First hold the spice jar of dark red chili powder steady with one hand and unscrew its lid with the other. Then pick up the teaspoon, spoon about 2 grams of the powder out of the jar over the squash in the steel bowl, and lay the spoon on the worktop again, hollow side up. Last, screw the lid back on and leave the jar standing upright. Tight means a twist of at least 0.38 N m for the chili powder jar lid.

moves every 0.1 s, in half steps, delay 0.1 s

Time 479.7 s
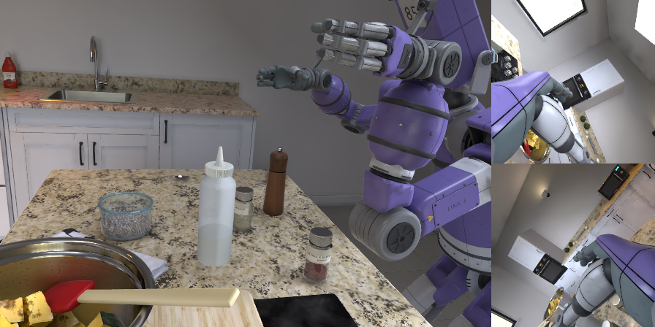C517 R527521517490500401401499510096t515488623i521606624m504606625r487607622e606560604 L527494391401488504504495600096t515512623i521394624m504394625r487393622e569574409

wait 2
Li501500500r500511501
Li502500500m501500500r500542494
Lm502500500r502564467
Li502500500r503553448
Lr503526454
Lr501504475
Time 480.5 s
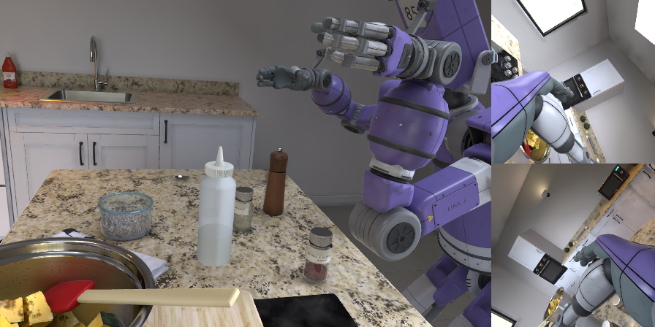C517 R527521517490500401401499510096t515488623i521606624m504606625r487607622e606560604 L527494391401488504504495600096t515512623i523395624m506394625r489456593e569574409

Lr500500492
Li500502501r500500496
L504500507497502499500t500494501i500509501m500506500
L510498518492508494500t500489501i500514501m500512500
L520494533484514491500t500489501i500512500m500512500
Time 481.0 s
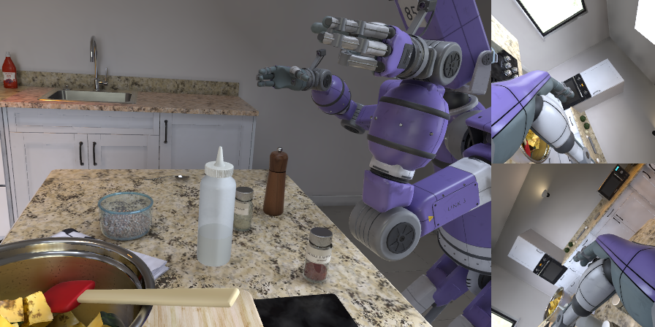C517 R527521517490500401401499510096t515488623i521606624m504606625r487607622e606561604 L528495391401488504505495600096t515511623i524397625m506395625r490460567e569574409

L529492549477520487500t500488500i500510499m500512500
L531492555474522486500t500489500i500504500m500511500
L527494548477520487500t500494500i500505500m500505500
L522492541480518490500t500498500i500501500m501500500e500468470
L522490539482516491500t500493500i500506500m500502500r500499499e537454399
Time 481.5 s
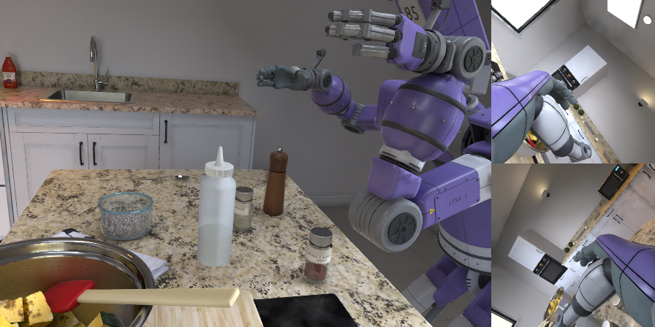C517 R527521517490500401401499510096t515488623i521606624m504606625r487607622e606561604 L534493403402501521521513597066t515494624i524413625m506413625r490460566e567568407

L526492546478520486500t500499500i500501500m500501500r500499500e572432346
L533498552473524482500t500492500i500504500m500505499r500500499e573420372
L535504558470528479500t500501500i500498500m500501500r500500501e549430422
L533508559468532479500e532446457
L528512552466532480500i500498500e529458467
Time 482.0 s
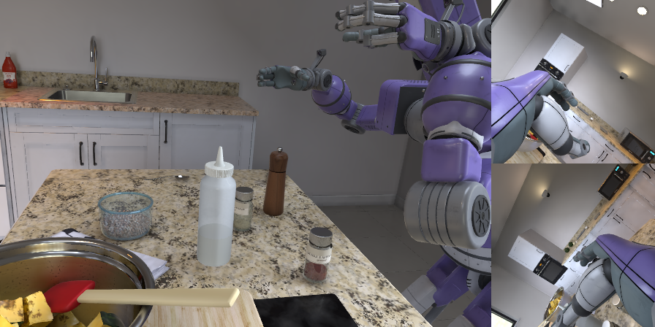C517 R528521516490500401401499510096t515488623i521606624m504606625r487607622e606561604 L542493417409520537541529586057t515488624i524417625m506415625r490460566e579552380

L524516547466532480500t500502500e536460464
L522522541466532480500e545464464
L518530534468530479500e547478463
L512532528473526482500e548482467
L508528518478522486500e545488472
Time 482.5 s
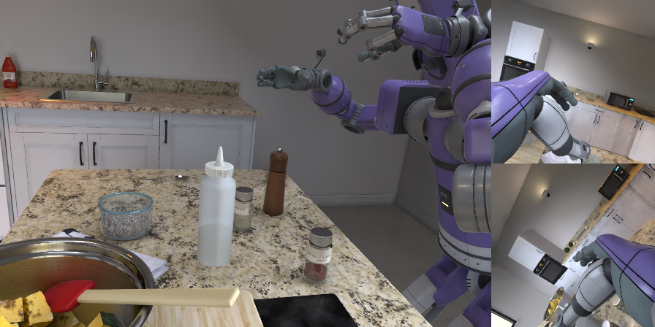C517 R527521517490500401401499510096t515488623i521606624m504606625r487607622e606561604 L549500429427549548568543560061t515491624i524415625m506414625r490460567e589543371

L505530513478522486500e540496476
L504534511478522486500e532502483
L503544509474524486500
L501554508471526482500
L499564503468528481500
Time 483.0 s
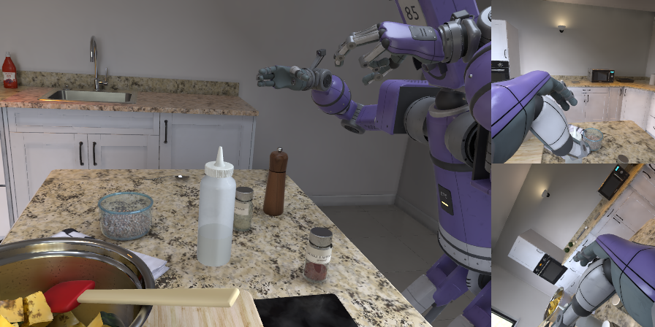C517 R527521517490500401401499510096t515488623i521606624m504606625r487607622e606560604 L551510433445568548583543535061t515491624i524415625m506414625r490460567e598542365

L495574498466530480500
L490582491466530480500
L489590485466530480500
L484596478468528481500
L482600472468526481500
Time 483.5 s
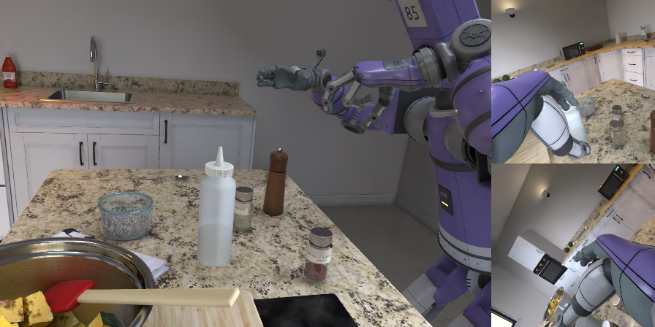C517 R527521517490500401401499510096t515488623i521606624m504606625r487607622e606561604 L551531431470589535595533498061t515491624i524415625m506414625r490460567e604551363

L481604469468526481500
L479600469469526483500
L480600471469526483500
L482596472471526482500
L486574477477520487500
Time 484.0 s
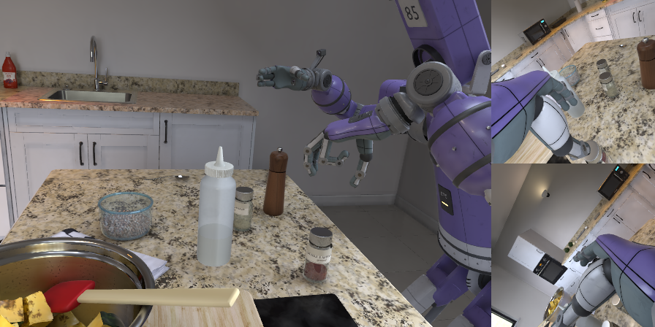C517 R527521517490500401401499510096t515488623i521606624m504606625r487607622e606560604 L546559423492599513594512468061t515491624i524415625m506414625r490460567e611559362

L490554482482514491500
L495530491490508495500
hold
L500500500
hold
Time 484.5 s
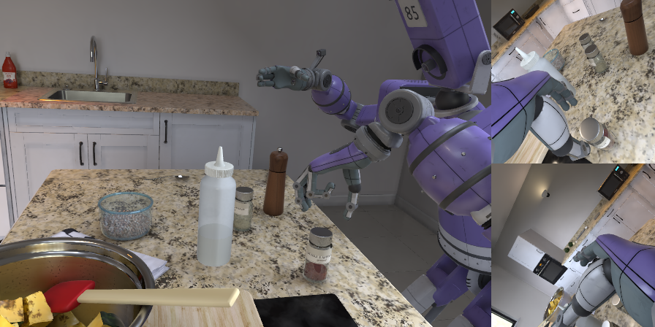C517 R527521517490500401401499510096t515488623i521606624m504606625r487607622e606560604 L544571418500600500590500457061t515491624i524415625m506414625r490460567e611562363

hold
L501510502
L501526504t500499500i500501500m500501500
L503540503501498502500t500498500
L503548503t501486499i500507500m500507499r500500498
L503544503t500497500i500503500m500503500r500500499
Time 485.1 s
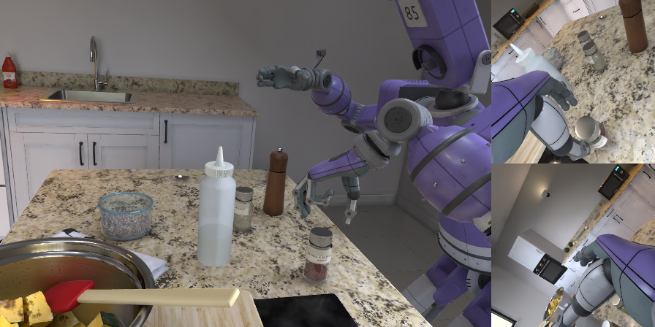C517 R527521517490500401401499510096t515488623i521606624m504606625r487607622e606561604 L545576419500600500590500457060t515491624i524415625m506415625r490460567e614563362

L501536502t500491500i500505500m500505500
L500522500t499504500i500501500m500500501r500500501
hold
Lt500504500i500499500
L500500500
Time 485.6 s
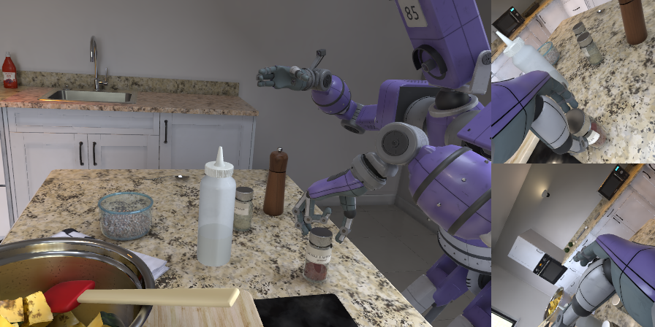C517 R527521517490500401401499510096t515488623i521606624m504606625r487607622e606561604 L545584419499600500591501458050t515485624i524421625m506420626r490460566e617565362

Lt500499500i500501500m500502499
Lt500495500i500505500m500506499
hold
Lt500495500i500505500m500505500
Lt500496500i500505500m500504500
Lt500496500i500505500m500504500
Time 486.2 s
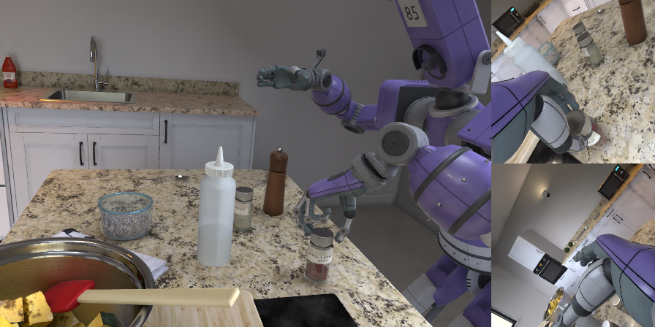C517 R527521517490500401401499510096t515488623i521606624m504606625r487607622e606560604 L545584419499600500591501458041t515482624i524425625m506425625r490460566e617565362

Lt500496500i500505500m500504500
Lt500501500i500501500m500501500
Lt501488498i499505499m500505499r500500499
Lt502471492i498513497m500512496r500500497
Lt505457483i498521493m499519492
Lt504458483i498522493m499520492r500500497
Lt505458482i497524492m500522491r500500497
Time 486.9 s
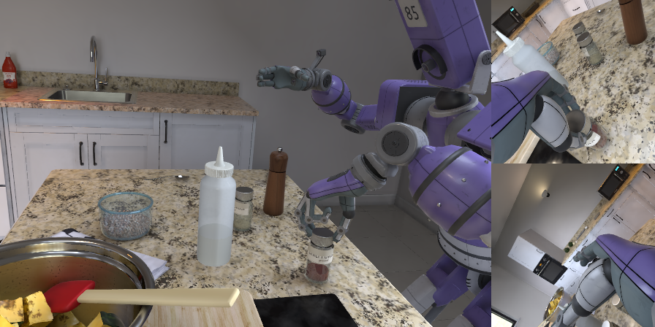C517 R527521517490500401401499510096t515488623i521606624m504606625r487607622e606561604 L545584419499600500591501458033t515477624i524429625m506428625r490460564e617565362

Lr500500497
Lr500500497
Lr500500497
L500486500
L502466499r500499497
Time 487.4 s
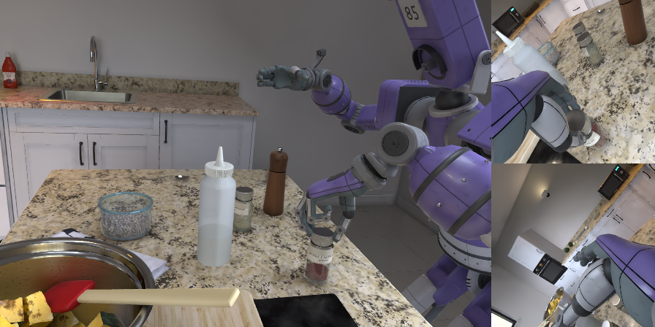C517 R527521517490500401401499510096t515488623i521606624m504606625r487607622e606560604 L545584419499600500591501458033t515477624i524429625m507429625r490459560e617565362

L504448492499500498500
Rt500501500i500499500m500499500r500499500 L507436485
R499498498t500506501i500494501m500493500r500493500 L511430475r500499499
R499496496502498499500t500511501i500488501m500488500r500488500 L513434470
R498492494501494497500t500508501i500493501m500488500r500488500 L509434470500504500500
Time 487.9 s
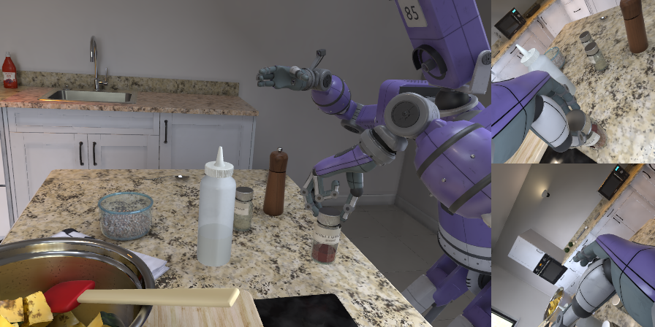C517 R527521516490500401401499510096t515490623i521603625m504605625r487605622e606560604 L546570416500600500591500458033t515477624i524429625m507429625r490458557e614560361

R497488492501492497500t500506500i500495500m500495500r500495500 L502430474503508501500
R497486491503490497500t500503500r500496500 L487420486503516501500
R496482489504488494500t500513501i500493501m500498500 L470410498505526502500
R501482483504484494500t500503500i500498500m500497500e496414506 L458406506506532504500
R499482484504484494500t500509500i500496500 L455410509506532504500e426454530
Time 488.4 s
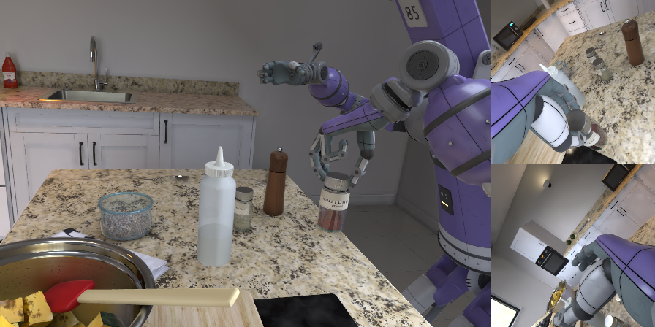C517 R527518514498502400400502502078t515501624i521593626m504594625r488593622e604551605 L544550411499600503585502447033t515477624i524430625m507429625r490458556e605554363

R494478489504488494500t500496499i500501499 L455406511508534504500e438434528
R493478492504488492500 L454404514508534506500e441424533
R497484486504484492500t500495500i500501500 L452400521508538506500e446420540
R499490485504484494500 L455406528508542506500e448414547
R502494489504486494500 L464412538511544507500e450424553
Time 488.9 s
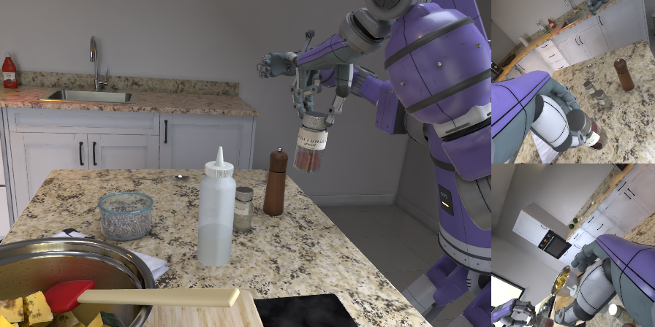C517 R527513510512506401401509489074t515503624i521592625m504592625r488592622e604527604 L532525415498599510563509423033t515477624i524430625m507429625r490458556e587537372

R506496492502486495500 L472420548511546509500e454428562
R506498494502488495500 L479436551509544508500e465434558
R505502496502492495500 L486458547508534506500
R507502496501492497500 L494470544506530504500
R508504493503490497500 L499476547506530504500
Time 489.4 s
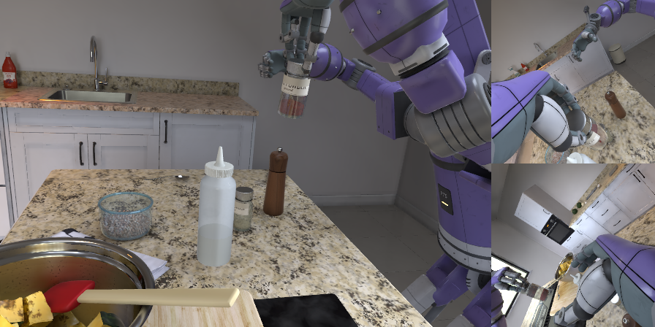C517 R528512508523508403403514478074t515502624i521591626m504592625r488592622e601522602 L525506428498598520528519406033t515477624i524430625m507429625r490458556e577519387

R508508493504488494500 L504480560508534506500
R511512494504486494500 L511484581510540505500
R513516495504484494500 L519494593510544505500
R518522496504482492500 L525506599508544506500
R521526495504482492500 L532516601508542506500
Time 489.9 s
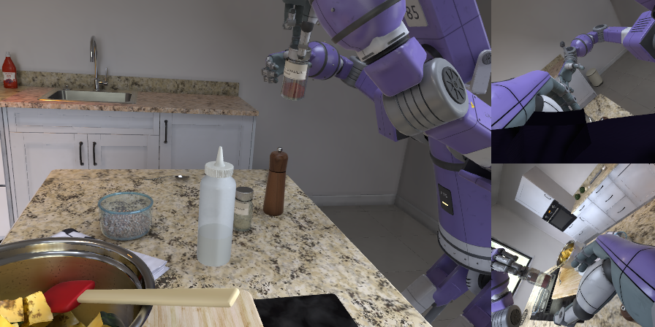C517 R531515507535510407407519467074t515502624i521591626m504592625r488592622e598520601 L528502446502596527494527404033t515477624i524430625m507429625r490458556e569516401

R524528496504484494500 L537526602508538504500e473534539
R523528499504486494500 L540532598510536503500e476536534
R519528500504486494500 L541534596510534503500e479530530
R515522499505488496500 L540532594508532504500e488516525
R512518498503492497500 L537530589508532504500e491510529
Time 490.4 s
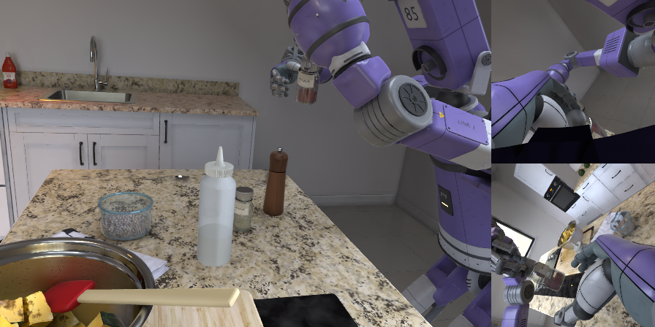C517 R537522506549511413414526455074t515502624i521591626m504592625r488592622e597521601 L538509473508594532460533414033t515477624i524430625m507429625r490458556e563524411

R510516499503494497500 L532528576507528502500e488508534
R508510499501494497500 L523520556505520502500e489510531
R504504499 L513510532503510501500
R502502499 L504504511
hold
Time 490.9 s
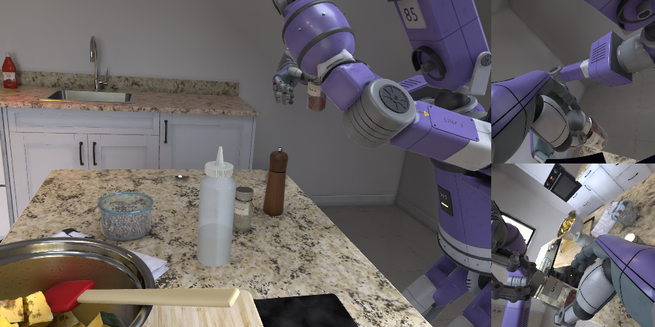C517 R540526506554511417418529451074t515502624i521591626m504592625r488592622e596522600 L546515490513593534442535426033t515477624i524430625m507429625r490458556e560526419

hold
hold
hold
hold
R509504484503498501500
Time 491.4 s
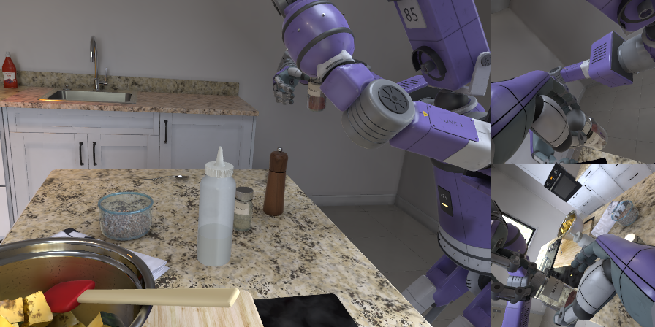C517 R540526506554511417418529451074t515502624i521591626m504592625r488592622e596522601 L546515491513593534442535426033t515477624i524430625m507429625r490458556e560526419

R519506468505498502500t500502500i500498500m500497500r500497500
R526508459t500505500i500496500m500495500r500495500
R528508459503500501500i500496500m500495500r500495500
R529508461t500504500i500496500m500495500r500495500
R527508461t500504500i500496500m500496500r500496500
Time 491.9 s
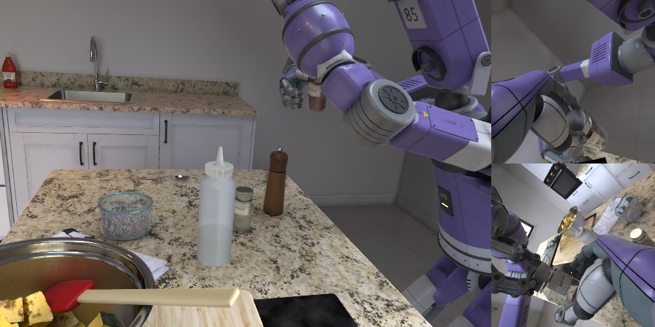C517 R545528498555514417418529451067t515506624i521588626m504587625r488588622e595520600 L546515490513593534442535426033t515477624i524430625m507429625r490458556e560526419

R525506462t500504500i500498500m500499500
R525506462t501517499i500491500m500496499
R524506466t500502500i500499500m500499500
R520506472t500511499i500493500m500495500
R511504483t499493500i500503500m500501500
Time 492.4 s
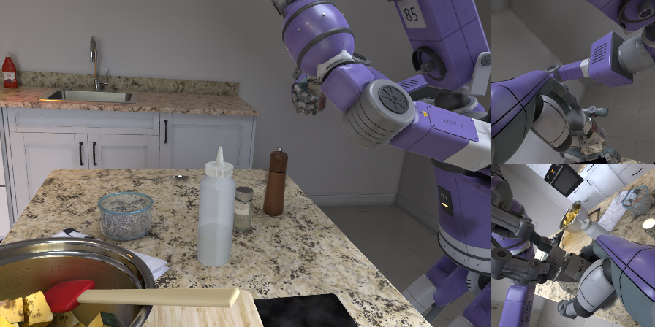C517 R552529488555514417418529451049t516517624i521580626m504583625r488584622e593517598 L546515490513593534442535426033t515477624i524430625m507429625r490458556e560526419

Rm500501500
hold
hold
Rt500503500i500497500m500497500r500497500
Rt500505500i500495500m500495500r500495500
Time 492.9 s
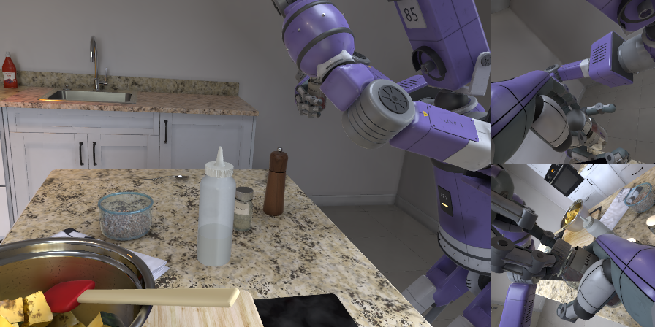C517 R553530486555514417418529451057t515511624i521583626m504583625r488584622e593516597 L546515491513593534442535426033t515477624i524430625m507429625r490458556e560526419

Rt500505500r500495500
Rt500505500i500495500m500495500r500495500
Rt500504500i500495500m500495500r500495500
Rt500504500i500494500m500495500r500495500
Rt500504500i500494500m500495500r500495500 Lt506458481r499499499
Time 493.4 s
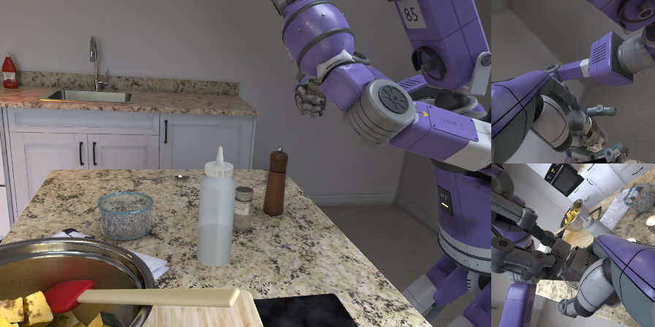C517 R553530486554514417418529451043t515518624i521575626m504575625r488576622e593516597 L546515491513593534442535426033t515477624i524430625m507429625r490458556e560526419

Rt500504500i500494500m500495500r500495500
Rt500504500i500494500m500495500r500495500
Rt500504500i500494500m500495500r500495500
Rt500504500i500494500m500495500r500495500
Rt500504500i500494500m500495500r500495500
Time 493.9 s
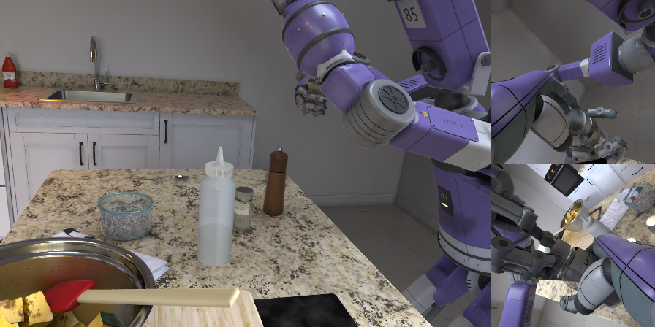C517 R553530486554514417418529451029t515523624i521566626m504568625r488569622e593516597 L546515490513593534442535426032t517477624i524429625m507429625r489457555e560526419

Rt500504500i500494500m500495500r500495500
Rt500504500i500494500m500495500r500495500
Rt500505500i500494500m500495500r500495500
Rt500499500i500499500m500495500r500495500
Rt500499500m500495500r500495500
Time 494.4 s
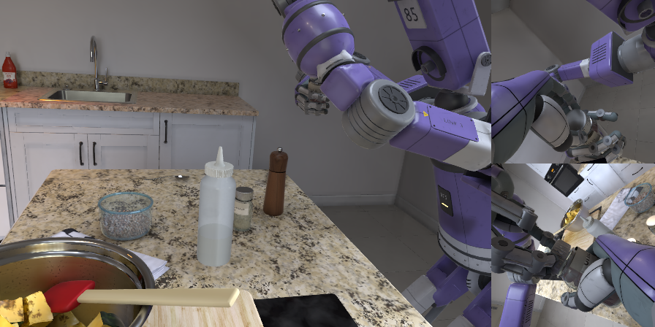C517 R553530486555514417418529451017t515528625i521559626m504560625r488561622e593516597 L546515491513593534442535426032t517477624i524429625m507429625r489457555e560526419

Ri500500499m500495500r500495500
Rm500495500r500495500
Rm500495500r500495500 Lt503458481
Rt500503500i500499500m499500500r500496500
Rt502519495i500491497m500497498
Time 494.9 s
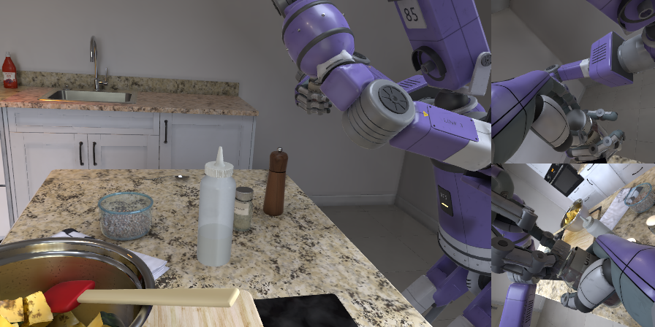C517 R553530486555514417418529451014t515527625i521559625m504553625r488553622e593516597 L546515491513593534442535426032t517477624i524429625m507429625r489457555e560526419

Rt504534486i499482492m500493495
Rt505541479i499476489m501489494r501493497
Rt504533483i499481490r501490495 L502498499500502500500
Rt503527487i499485493m501496498
Rr501496498
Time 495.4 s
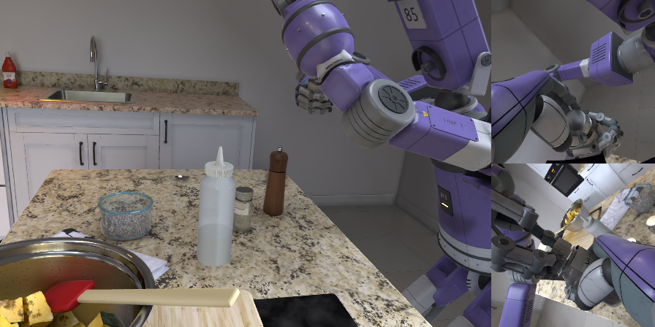C517 R553530486554515417418529451000t516539620i519550621m504545620r488547619e593516597 L546515490513593534442535427032t516477624i524430625m507429625r489457555e560526419

R498500501500500500500t504532483i500485493r501499500
hold
hold
hold
hold
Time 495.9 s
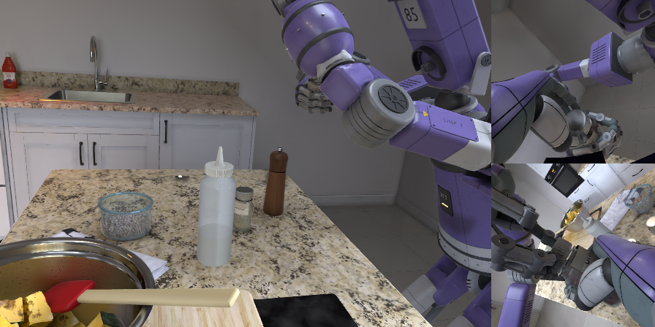C517 R553530486554515417418528451000t516539621i520550621m505545620r489547619e593516597 L546515490513593534442535427032t516477624i524430625m507429625r489457555e560526419

hold
hold
hold
Le497512510
Le491524524
Le490532533
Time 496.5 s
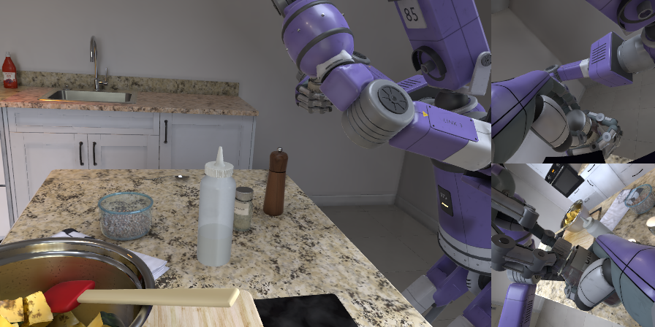C517 R553530486554515417417528451000t516539621i519550621m505545620r489547619e593516597 L546515490513593534442535427032t516477624i524430625m507429625r489457555e560527420

Le489530537
Le492528539
L502500499498486494500
L502498499494448481500e507512445
L501500497488416470500e516506406
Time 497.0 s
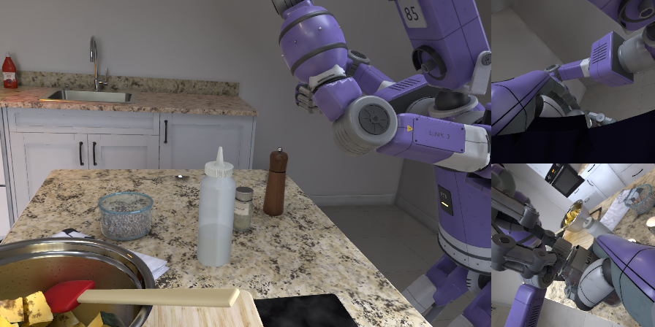C517 R553530486554515417417528451000t516539621i519550621m505545620r489547619e593515597 L546515491513593534445536424032t515477624i524430625m507429625r489457555e558534427

L501500496488404464500
L501500497487402462500
L502500499487402462500
L502500499487398462500
L501500497486400465500e529434461
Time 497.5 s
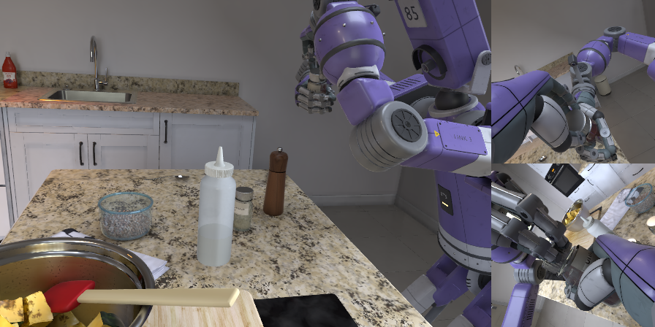C517 R553530486555515418418528451000t516539620i519550621m505545620r489547620e593515597 L546515491514593534530529409032t514477624i524430625m507429625r489457555e563532406

L502498499485400463500
L500500500485400463500
L500502500485400463500
L501500497486402465500e521414542
L501498497485400463500
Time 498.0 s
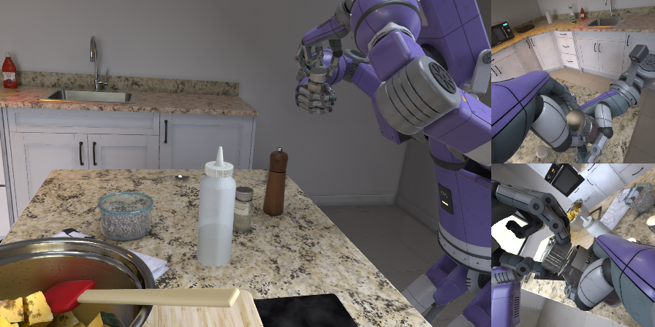C517 R553530486555515417418529451000t516539620i519550621m505545620r489547620e593515597 L546514491513593535594499467032t515477624i524430625m507429625r489457555e569513404

L502498499485400463500
L502498499487416468500
L502500499492452482500
hold
hold
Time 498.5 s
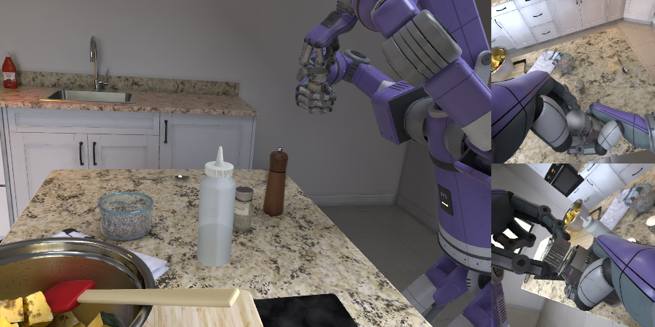C517 R553530486554515417418529451000t516539620i519550621m505545620r489547619e593515597 L546514491512593535587473541032t516477624i524430625m507429625r489457555e572498418

L503500497499500498500
L502500499
hold
hold
hold
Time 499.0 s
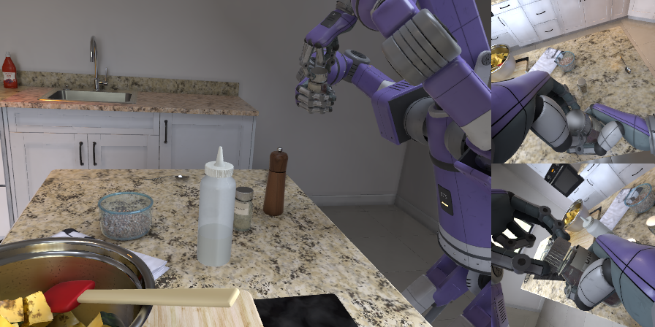C517 R553530486554515417418529451000t516539620i519550621m505545620r489547619e593515597 L546514491513593535587473542032t516477624i524430625m507429625r489457555e572498418

hold
Lt505459483i497522493m499521492
Lt502479495i498511498m499510497
Lt499500500i499500500m500501500
Lt499501500i499499500m500499500
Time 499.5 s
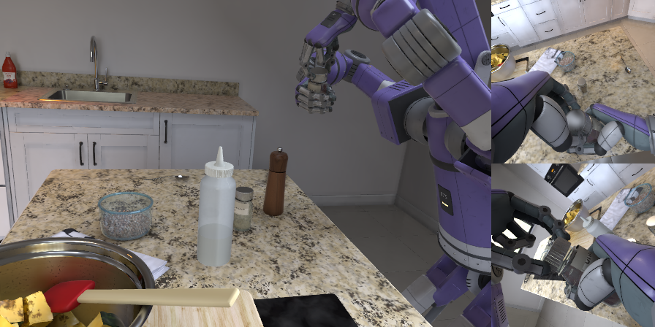C517 R553530486554515417418529451000t516539620i519550621m505545620r489547619e593515597 L546514490513593534587473542033t516477624i525429625m507429625r489457555e572498418

Lt499501500i500499500m501498500
Lt500501500i500499500m500498500
Lt500503500i500498500m500497500
Lt499510499i499491499m500491499r500502504
Lt499510500i499487500m500489500r500501505
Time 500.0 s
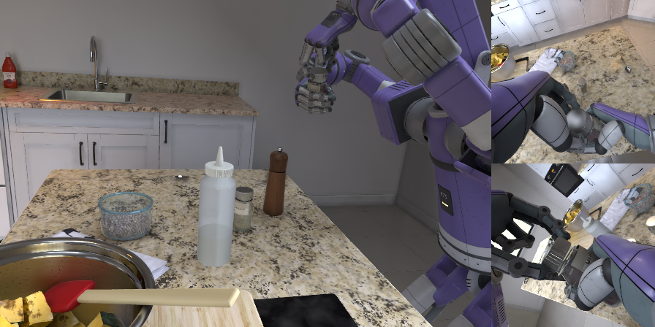C517 R553530486554515417418529451000t516539620i519550621m505545620r489547619e593516597 L546514490513593534587473541039t516480625i525426626m507425625r489457555e573498418

Lt499507500i499489500m500493500r501501505
Li500497500m500499500r501501506
Li500503500
Lr500501505
L500500500503524509500t500499500e504504475
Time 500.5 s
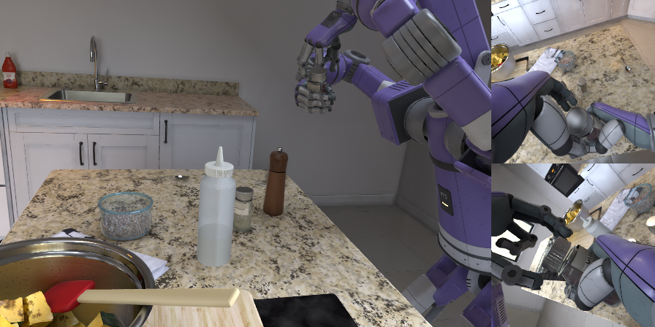C517 R553530486554515417418529451000t516539620i519550621m505545620r489547619e593516597 L546514490513593534587472541058t515489624i524415625m507417625r490459563e572498418

L500502500508564523500e509516440
L501502497511588532500
L499500498514596535500
L498500501515598537500e484576442
L498500501515598537500
